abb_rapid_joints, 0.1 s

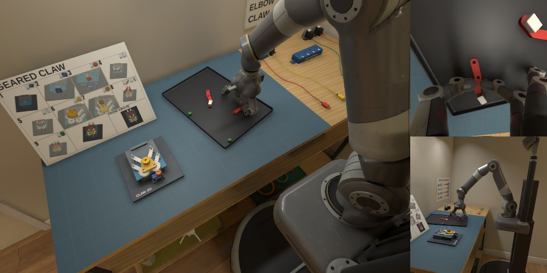R joints -25 23 -30 118 6 45 -24, 541 -14 815, 6 -1 -100, 99 -9 6, 7, tips 0 -17 158, 30 107 171, 0 13 160, -30 108 170. Torso joints 626. Base. Camera 53 415 1474, 53 -27 -80, -50 -87 -4
MoveAbsJ [-24.6,23.4,-30.1,118.0,6.0,45.5,-23.6], vmax, fine, tool0;
g_MoveTo 6.5;
Set_thumb [0.0,-17.2,157.8];
Set_index [30.3,106.6,170.7];
Set_middle [0.0,12.7,160.2];
Set_ring [-30.3,108.0,169.7];
Set_torso [626.3];
Set_base [0.0,0.0,0.0];

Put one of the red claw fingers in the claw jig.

MoveAbsJ [-26.0,20.2,-31.1,118.1,3.4,47.4,-22.6], vmax, fine, tool0;
g_MoveTo 0.0;
Set_thumb [0.0,-9.2,153.8];
Set_index [30.3,101.1,172.8];
Set_middle [0.0,0.7,154.2];
Set_ring [-30.3,102.0,172.7];
